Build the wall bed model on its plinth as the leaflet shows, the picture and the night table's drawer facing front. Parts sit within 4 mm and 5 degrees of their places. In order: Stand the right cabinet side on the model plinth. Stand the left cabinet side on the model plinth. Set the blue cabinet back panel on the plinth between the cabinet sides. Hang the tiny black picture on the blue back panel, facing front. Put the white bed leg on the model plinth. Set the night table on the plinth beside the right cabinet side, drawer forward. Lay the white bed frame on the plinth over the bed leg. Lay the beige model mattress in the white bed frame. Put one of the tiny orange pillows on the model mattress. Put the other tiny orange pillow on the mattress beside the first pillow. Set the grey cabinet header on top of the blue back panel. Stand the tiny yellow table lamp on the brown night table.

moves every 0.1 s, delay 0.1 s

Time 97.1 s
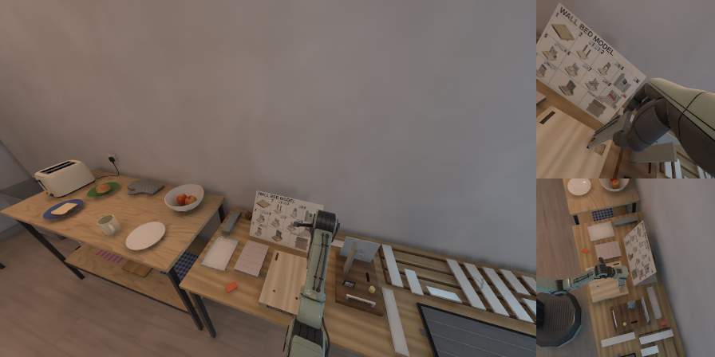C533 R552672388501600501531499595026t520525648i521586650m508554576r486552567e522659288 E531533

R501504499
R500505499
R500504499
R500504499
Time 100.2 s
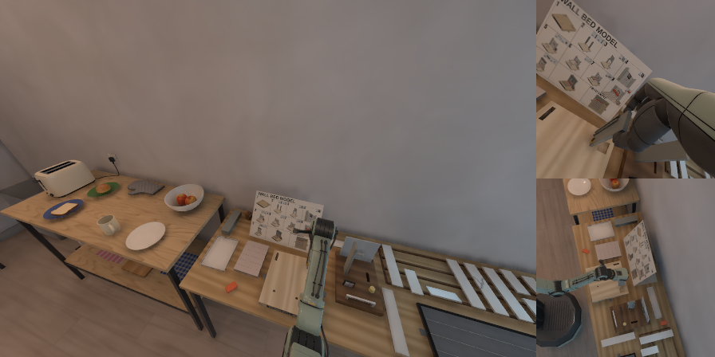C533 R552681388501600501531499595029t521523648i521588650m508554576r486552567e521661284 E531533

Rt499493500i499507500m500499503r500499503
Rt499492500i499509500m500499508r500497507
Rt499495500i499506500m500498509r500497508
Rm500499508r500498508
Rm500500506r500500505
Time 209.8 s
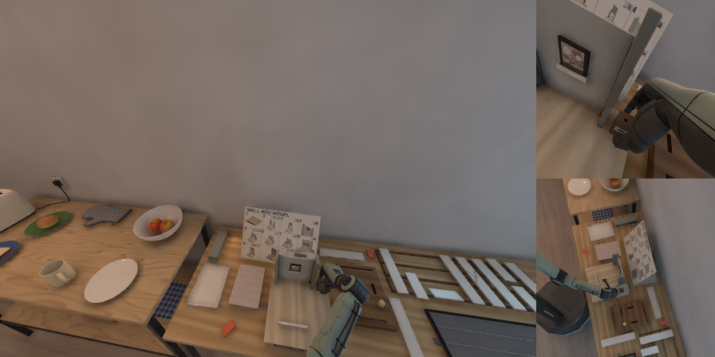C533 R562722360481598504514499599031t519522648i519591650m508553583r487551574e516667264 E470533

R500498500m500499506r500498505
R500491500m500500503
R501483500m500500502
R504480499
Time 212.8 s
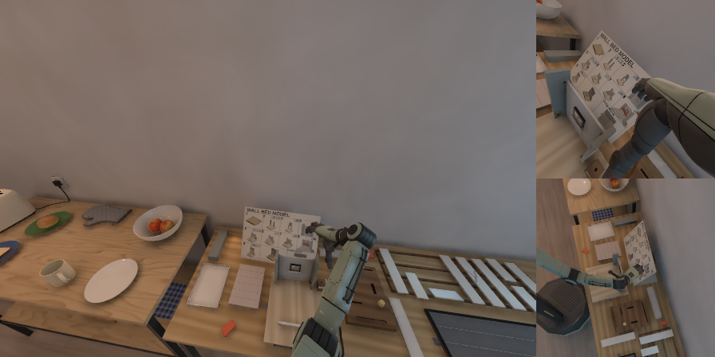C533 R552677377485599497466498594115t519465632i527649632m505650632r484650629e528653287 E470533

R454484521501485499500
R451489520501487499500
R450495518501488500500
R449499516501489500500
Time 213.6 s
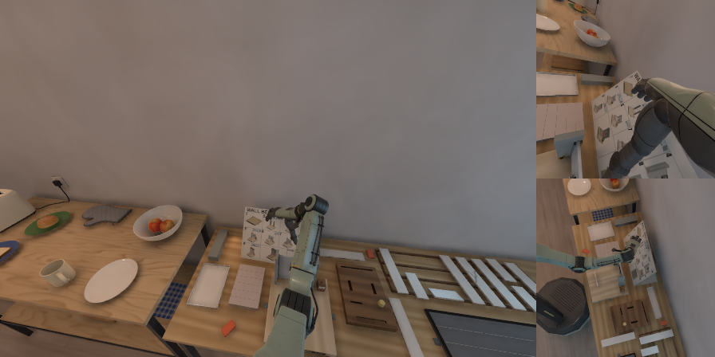C533 R510669393489599494432497573115t519463631i527649632m505650633r484650629e515646303 E470533

R449511508501490500500
R449514504501490500500
R450518501501490499500
R452522497501489499500
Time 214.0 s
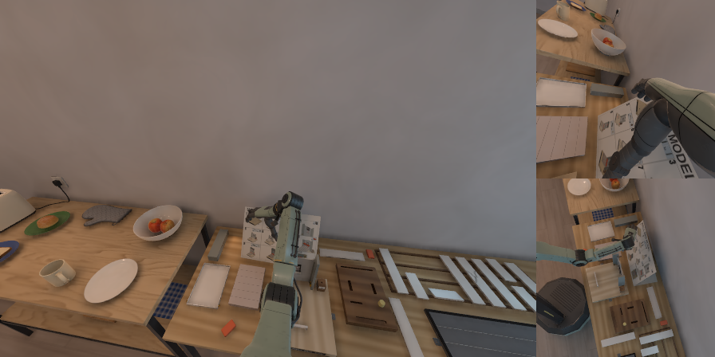C533 R487674397491599492421498562115t519463631i527649632m505650633r484650629e505645307 E470533

R454526493501489500500
R456528490501490500500
R459531487501491500500
R462533484501491500500
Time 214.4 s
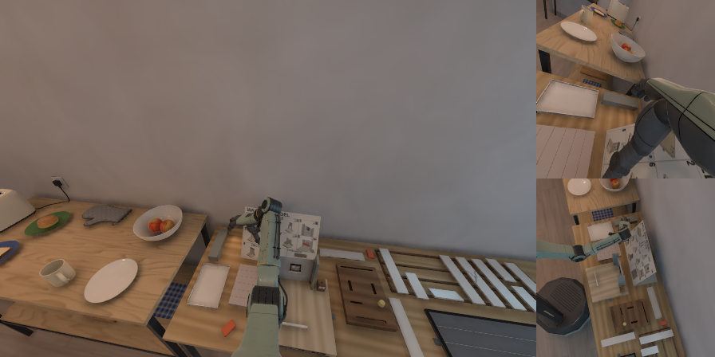C533 R467685395494600492412499548115t519463631i527649632m505650633r484650629e495648305 E470533

R464535482501491500500
R465535481501491500500
R466536480501491500500
R466536480501491500500
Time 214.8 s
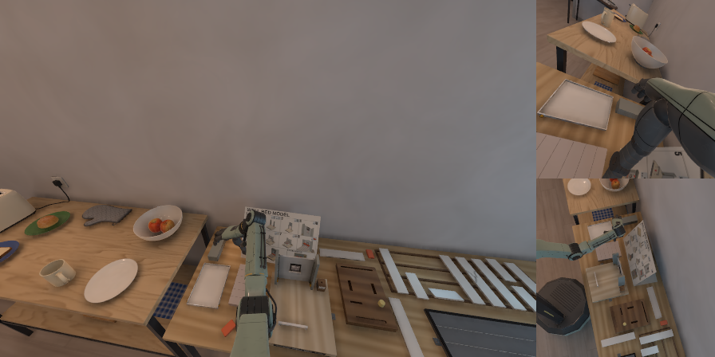C533 R452699388496600492407499536115t519463631i527649632m505650633r484650629e488652300 E470533

R466536481501491500500
R466534481501491500500
R468533482500492500500
R472530484500493500500
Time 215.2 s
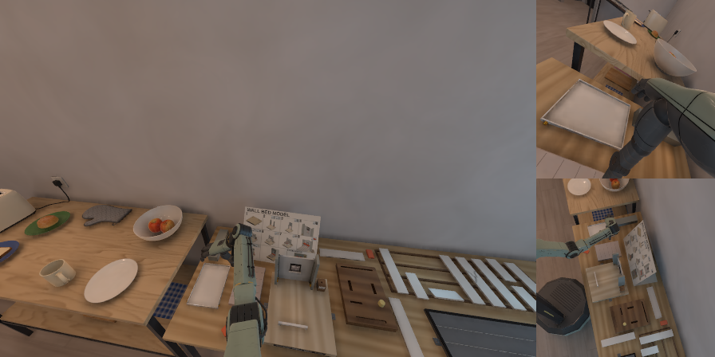C533 R437715380498600493403500523115t519463631i527649632m505650633r484650629e482654297 E470533

R478522487501494500500
R485516491501496500500
R492508495
hold
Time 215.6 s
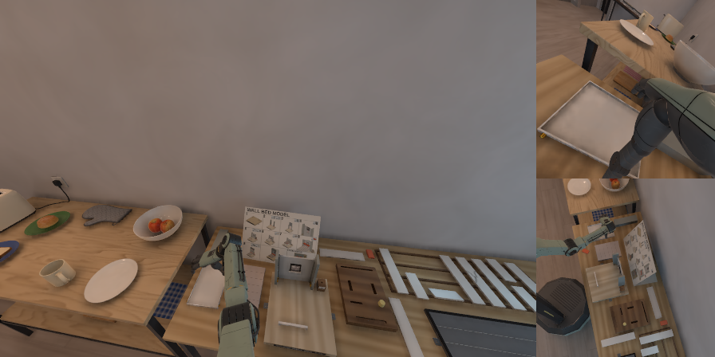C533 R426727373500600493401500513115t519463631i527649632m505650633r484650629e477653296 E470533

hold
hold
R501510500500499500500
R501520500
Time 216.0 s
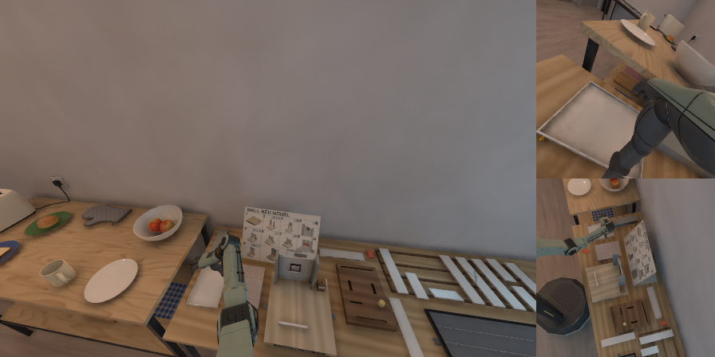C533 R424728372499600493401500512115t519463631i527649632m505650633r484650629e477654296 E470533

R501522501
R501518501
R501510500
hold
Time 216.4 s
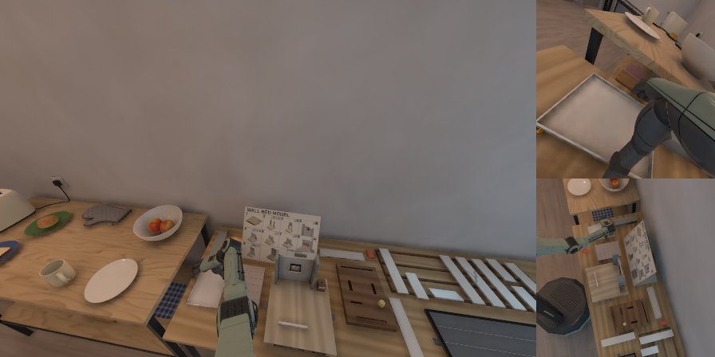C533 R425737372500600492401500511115t519463631i527649632m505650633r484650629e476651300 E470533

R500500500
Rt500501502i500498502m500498502r500499501
Rt500505505i500494505m500494505r500495504
Rt500509506i500491507m500491507r500492507
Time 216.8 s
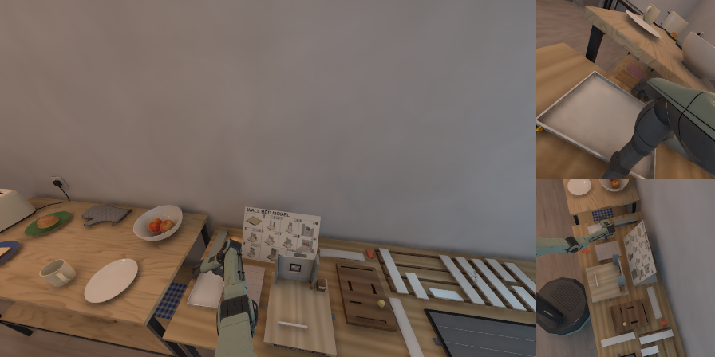C533 R425737372499600493401500511115t519463632i527649633m505649634r484649629e476651300 E470533

Rt500511507i500489508m500489508r500490509
Ri500495504m500494504r500490508
Rt500498502i500500499m500493504r500495503
Rt500493496i500498501m500498500r500498501
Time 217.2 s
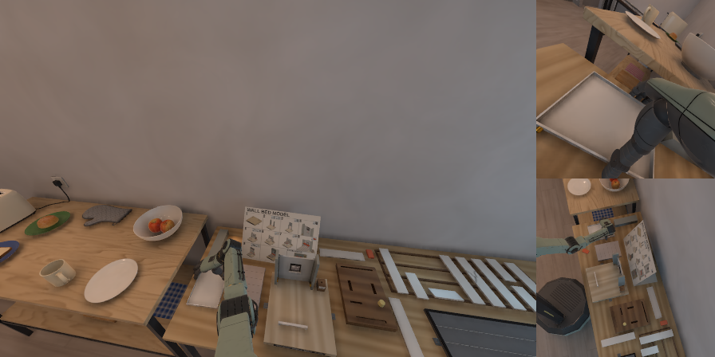C533 R425737373499600493401500511115t519471638i527641640m505642640r484641637e476651300 E470533

Rt500498498i500495502m500497500r500498501
Rt500506501i500492504m500495501r500497501
Rt500511505i500491504m500493502r500497501
Rr500497501
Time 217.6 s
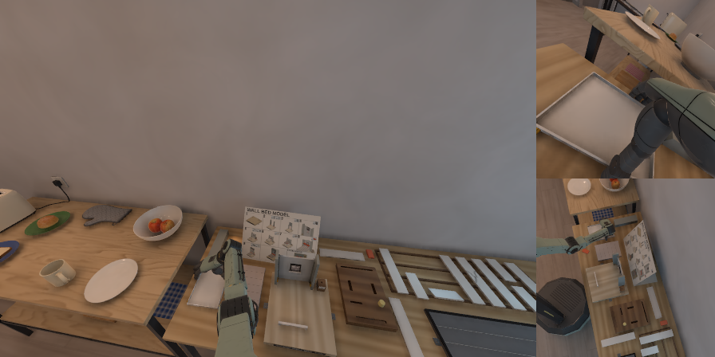C533 R425737372499600493401499511115t520468637i527638641m505641640r484638639e476651300 E470533

R501502499500500499500t500511505i500489505m500491504
Ri500488505m500491504
Rr500497501
R501502500t499510503i500487505
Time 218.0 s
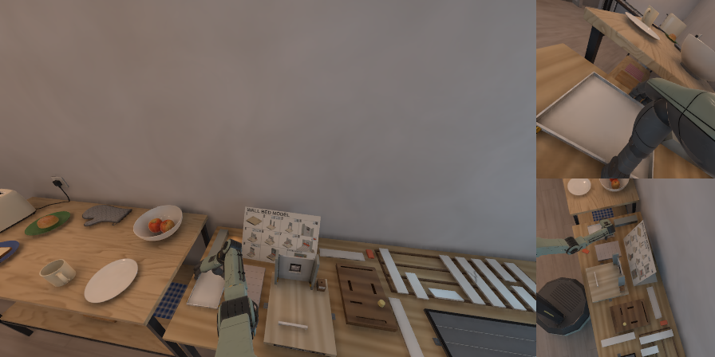C533 R425737373498600494401499511115t520472639i527637642m505638642r484637639e476651300 E470533

R501498500
R501493499
R500489500t496508503i500486505m500493502r500496502
R500486500
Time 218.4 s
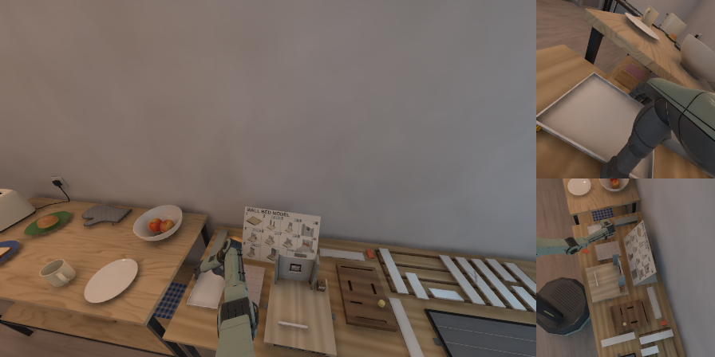C533 R425735372499600493401499511115t522474640i527638642m505638643r484637639e477652298 E470533

R500485500
R500486500r501494502
R500492500
hold
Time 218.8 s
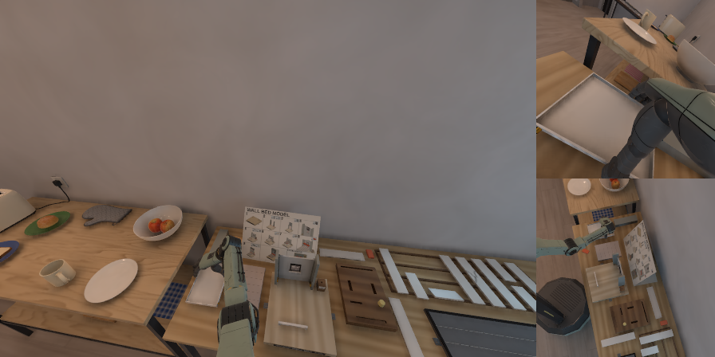C533 R425729372499600494401500511115t520473640i527637642m505637643r484637640e477653297 E470533

R500500500
hold
R501498499
R507491494499505500500
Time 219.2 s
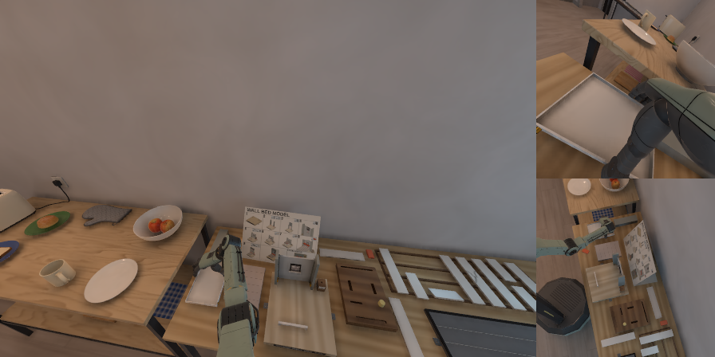C533 R425729372499600493401500511115t520473640i527637642m505637643r484637640e477653296 E470533

R514485489498510500500
R518481485498513501500
R520478484498515501500t497508502m501494502r500494502
R522476482498516500500
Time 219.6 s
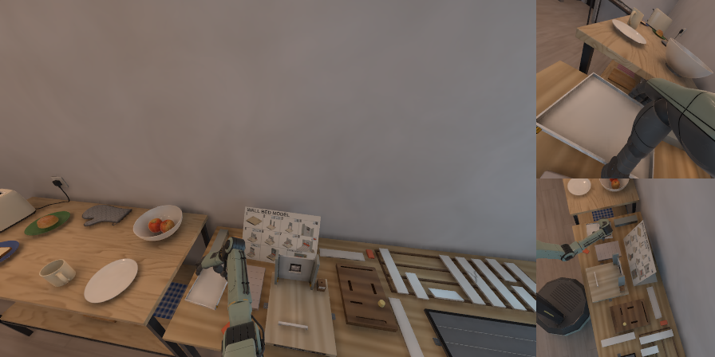C533 R431722367497600492404499527115t520473640i527637642m505637643r484637640e481660287 E470533

R524474481498517500500
R525474481497517500500
R525474481497517500500
R524476481497518500500t495506502i499486505r500493503
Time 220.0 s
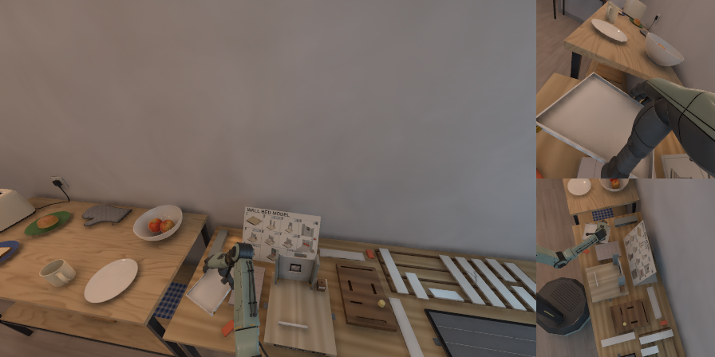C533 R442710359494599490414500551115t521473640i528637642m506637643r484637640e486668271 E470533

R523478482497518500500
R522480483497518500500
R522482483496518500500i500486505m500495501r501492503
R521484484497518500500
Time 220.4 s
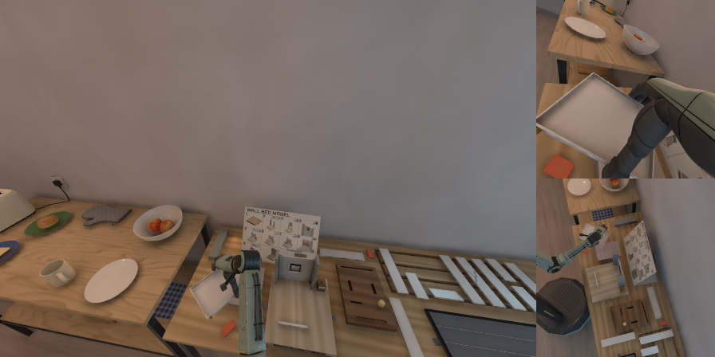C533 R452701351490599489432502573115t519473640i527637642m505637643r484636640e490671259 E470533

R520486485497518500500
R519488486497518500500
R518489487497517500500
R517491488497517499500
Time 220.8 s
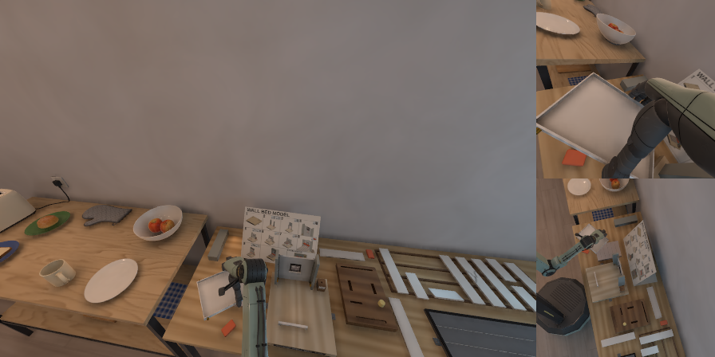C533 R461695344486598488455504589115t519473640i527637642m505637643r484636640e491673249 E470533

R517493488497518499500t498506502i499486505r500491503
R516495488497518500500
R516496489498518500500
R516495489498517500500
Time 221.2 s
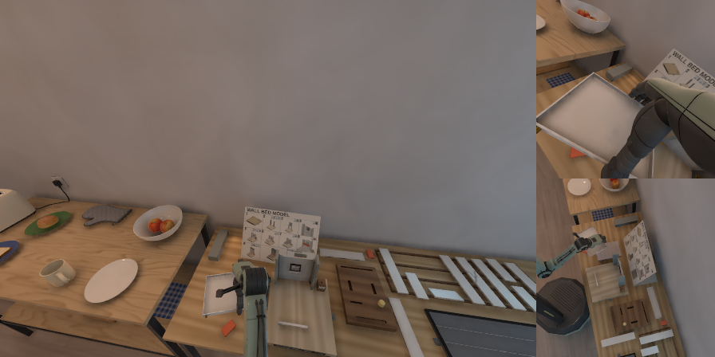C533 R468691339483598489481508598115t521472640i527637643m505637643r484636641e492673241 E470533

R515495489497517500500
R515496489497518500500
R515496489498518500500
R515495488498517500500t495506502m501496501r501491503
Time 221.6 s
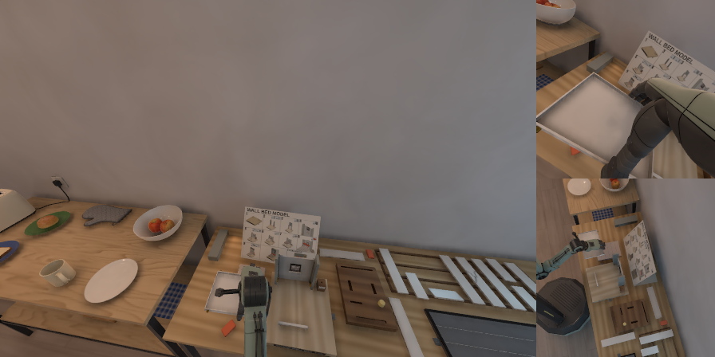C533 R474690335480597490505511599115t521472640i527637643m505637643r484636641e492673235 E470533

R515495488497517500500
R516495489497518500500
R516496489497518500500
R515496488498518499500
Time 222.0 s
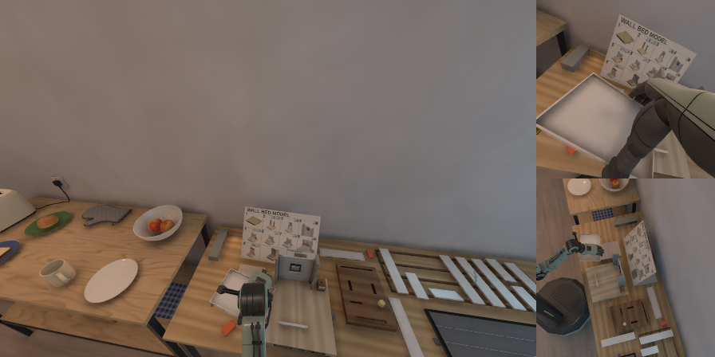C533 R482687329477597493535515592115t519472640i527636643m505637643r484636641e492673231 E470533

R515496488498517499500
R515496489497517500500
R516498490497518500500
R517500492498518500500
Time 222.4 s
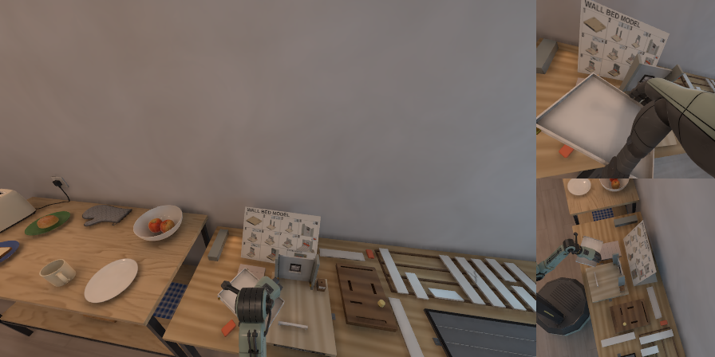C533 R489686324475597497559518579115t519472640i527636643m505637643r484636641e493673228 E470533

R518502492498518500500
R518504493497517500500t498507502i500486505m500497501
R519507495497517500500
R520510496497518500500
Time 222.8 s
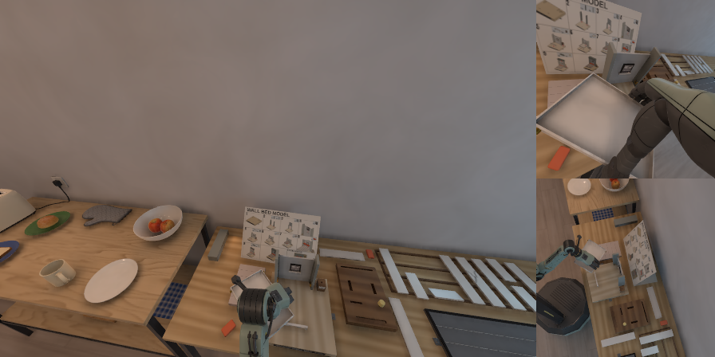C533 R497687321474597500578521559115t520472640i527636643m505637643r484636641e492673227 E470533

R521512498498518500500
R521515499498517500500
R523518500498518499500
R524521502498518499500
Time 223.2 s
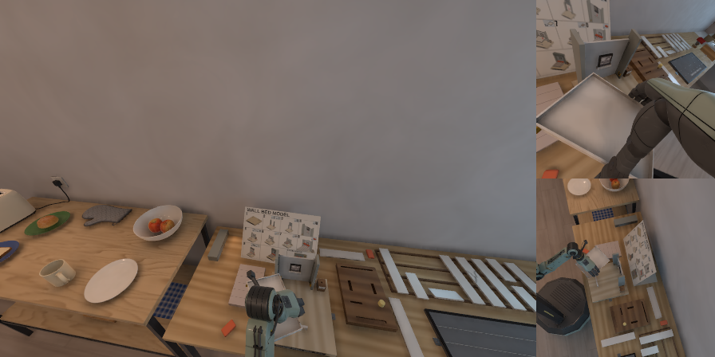C533 R505692320474596504590523537115t520472640i527637643m505637643r484636641e492673228 E470533

R524523503498518500500
R524524504498518500500
R524523505498517500500
R523522505498516499500
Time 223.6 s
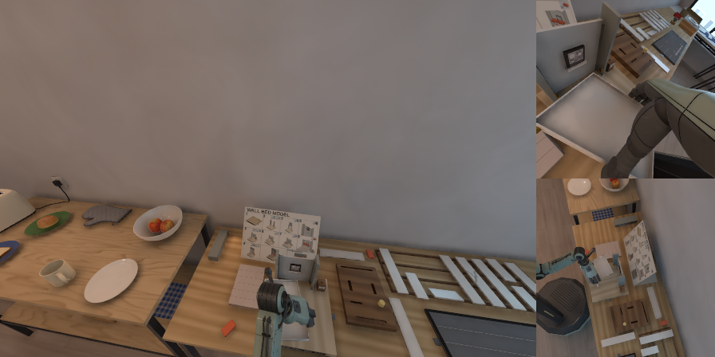C533 R517704322475597508597524507115t520472640i527637643m505637643r484636641e491673231 E470533

R520521507498514499500
R514517511499509499500
R508513516500504499500
R503508514
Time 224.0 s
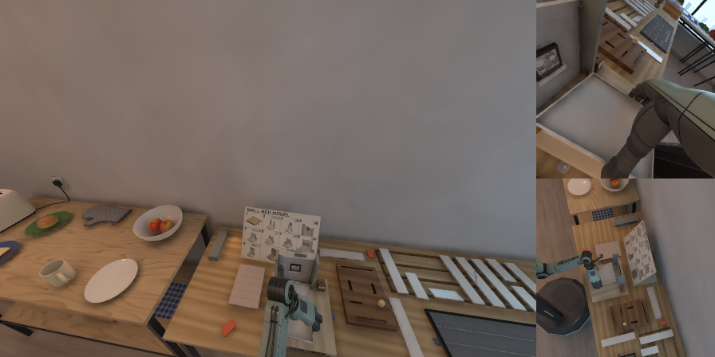C533 R525713326477597510597524489115t520472640i527637643m505637643r484636641e492674237 E470533

R501503507500500500500
R500500501t496506501i500484505m500497500
hold
hold
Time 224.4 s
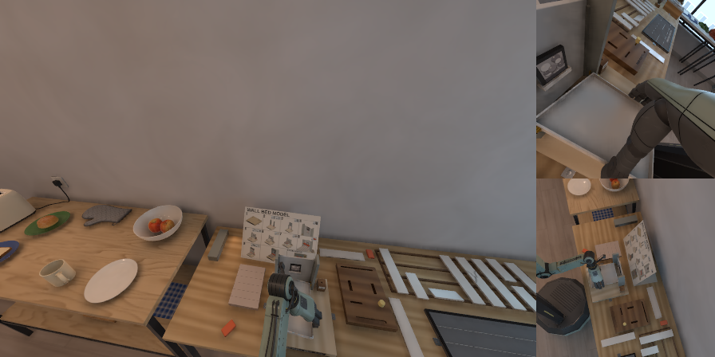C533 R525714329477597510596524489115t521473640i527637643m505637643r484636641e493673241 E470533

Ri500485505
hold
R500500502501500499500
R500500504501501498500
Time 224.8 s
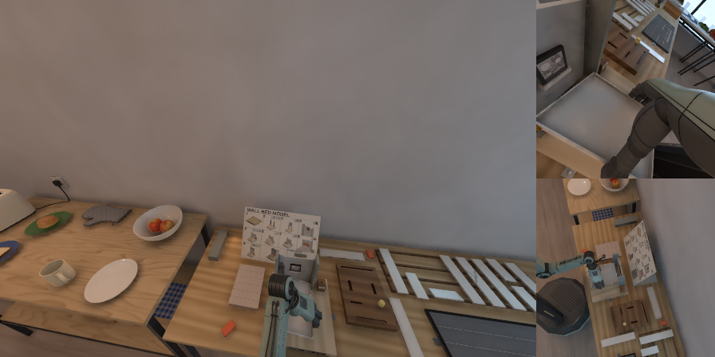C533 R525714329477597510597524489115t521473640i527637643m505637643r484636641e493673241 E470533

R500500505
R500500506500500498500t494506501
R500500506501500498500
R500501505501500497500
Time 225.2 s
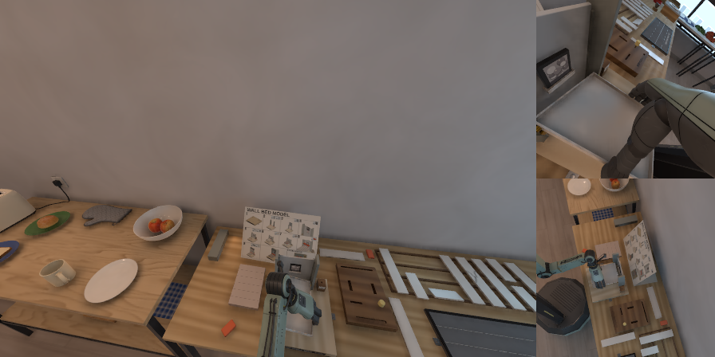C533 R525714331480597511597521488115t521473640i527637643m505637643r484636641e493673242 E470533

R500503503500500494500
R499504502499500493500
R499505502499500492500
R499505503499500492500
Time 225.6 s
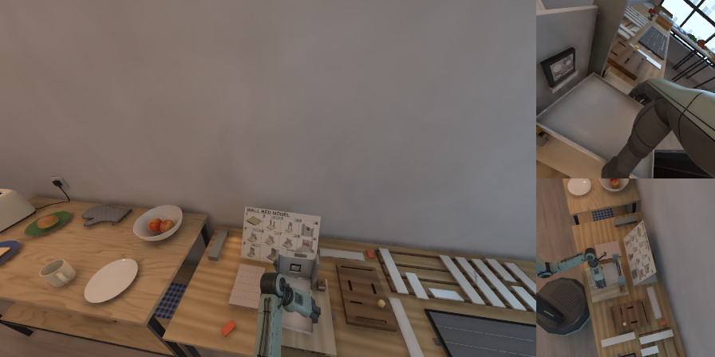C533 R526716333488599510598514488115t520473640i527637642m505638643r484636640e492673243 E470533

R499505502499500494500
R499505501500500495500
R499505501500500495500
R499505501499500496500
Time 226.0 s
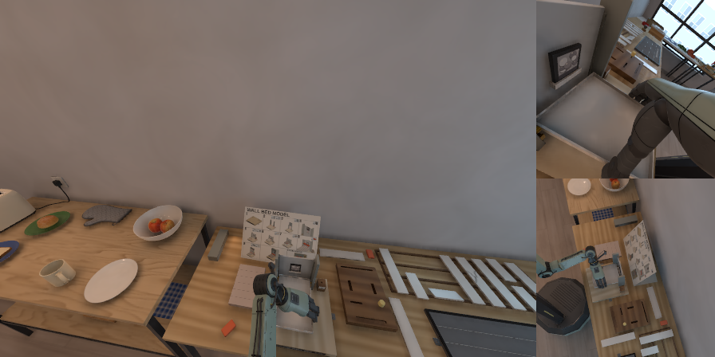C533 R526719334499600509599502488115t520473640i527637642m505638643r484636640e492673243 E470533

R500505501
R500505500
R500505499
R500505499
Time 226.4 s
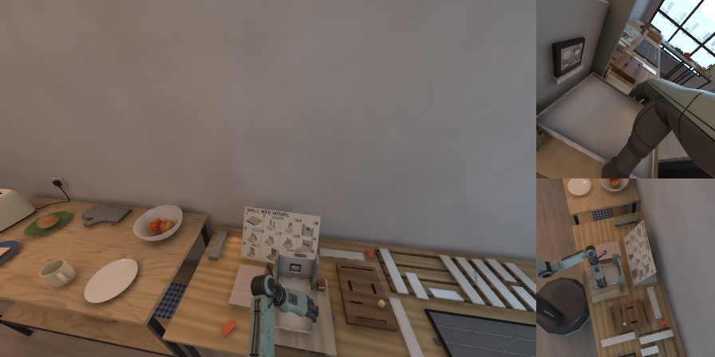C533 R526721334502600508599499488115t520473640i527637642m505638643r484636640e492673243 E470533

R500505500
R500505500
R500505500
R500503500
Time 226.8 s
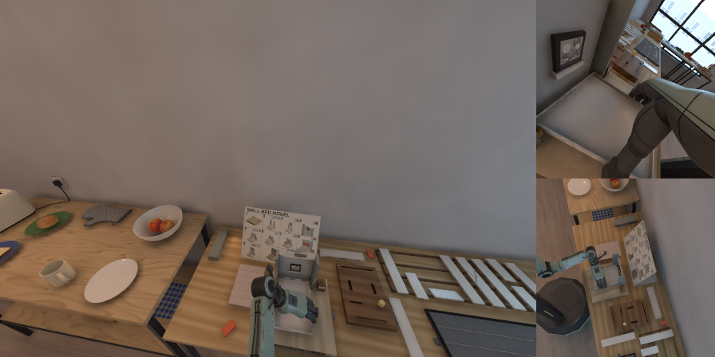C533 R526723334501600508599500488115t520473640i527637642m505638643r484636640e492673243 E470533

R499502500
R499502500500500500500
hold
R500501500t496505501i500483506m501496501
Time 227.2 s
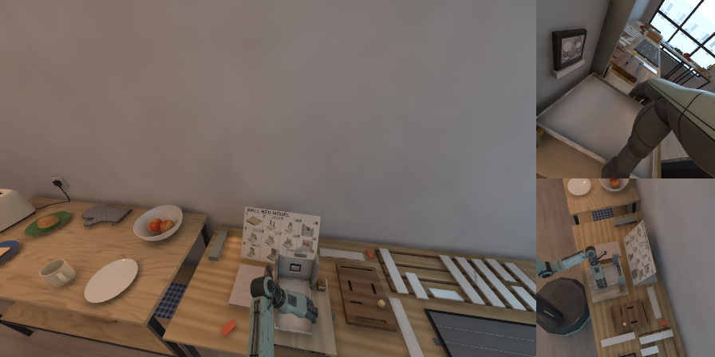C533 R526724334503600508599498488115t520473640i527637642m505638643r484637640e492673243 E470533

hold
R500500500t499504502i500487505r501492503
R500500500501500500500t499501500i500495502m500499500r500497501
Rt499500500i500500499m499500500r500501500
Rt497500499i500501499m500501499r500501499
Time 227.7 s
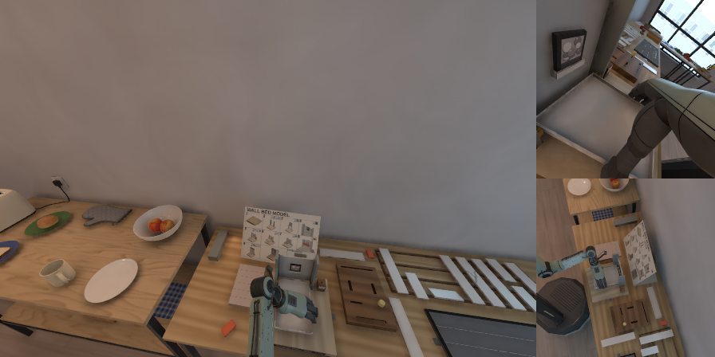C533 R526724334503600509599498488115t521472640i528638642m506638643r484637640e492673243 E470533

Rt496500499i500501499m500501499r500501499
Rt498499499m500501499
Rt498497498i500502498m500503497r500502498
Rt499492496i500507494m500507495r500507494
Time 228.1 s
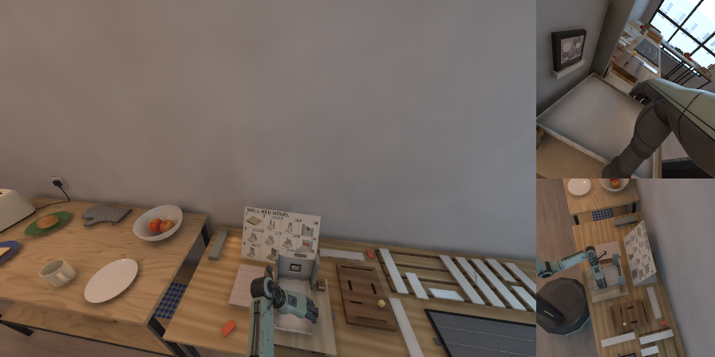C533 R526724334502600509599499488115t519471638i528640641m505640641r484639639e492673243 E470533

Rt500490491i500510491m500509493r500512489
Rt501494494i500507493r500508493
Rt501499498i500503497m500503497r500505496
Rr500501499
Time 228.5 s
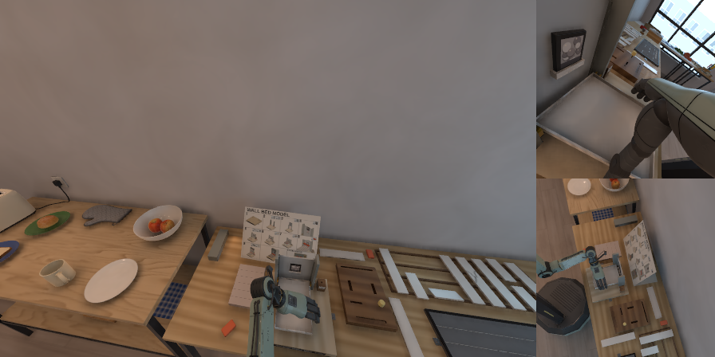C533 R526724334503600509599499488115t519461630i528648632m505649634r484649630e492673243 E470533

R500499500
R500493500
R500486499
R499481495
R497479492t500501502i500499501m500498501r500498501
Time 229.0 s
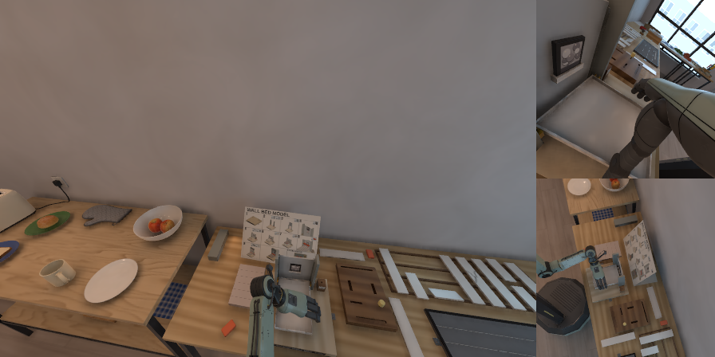C533 R526721334503600509599499488115t519463632i528649632m505649634r484650629e492673243 E470533

R487485501499501500500t500504504i500498502m500499501r500496503
R476493513499502501500t500503502i499498501
R466499522t501500500m500499501r500500501
R460502524t500501500i500499500m500499500r500499501
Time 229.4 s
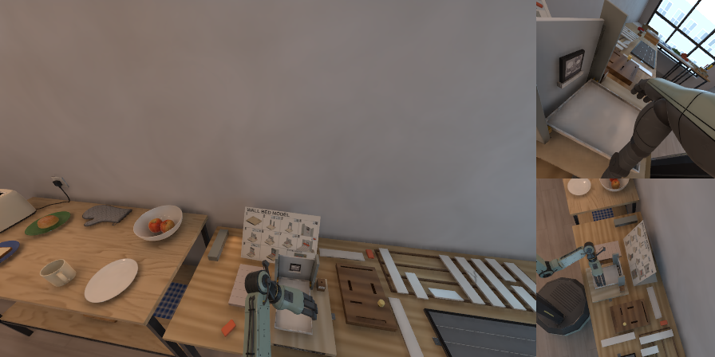C533 R522714334503600509599498487115t519465635i528647634m505648635r484647631e491673246 E470533

R458502524t500504502i500497502m500498501
R457501523t500509504i500494503m500497501
R457501523t500510505i500493503m500496501
R457503523499500501500t500497499i500501500m500500501
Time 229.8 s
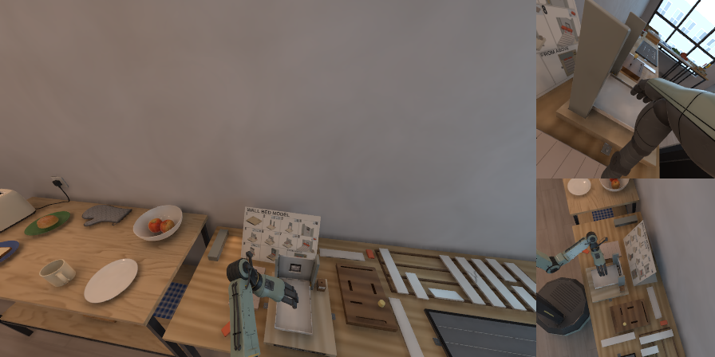C533 R502715345503600508599498486115t519469637i527644635m505646636r484646632e487672257 E470533

R458505523t500495498m500501500
R459507521500501502500t500499500i500501500m500500501
R464512517t500496498i500503499m500501500
R470516512t500497498i500501500m500500501
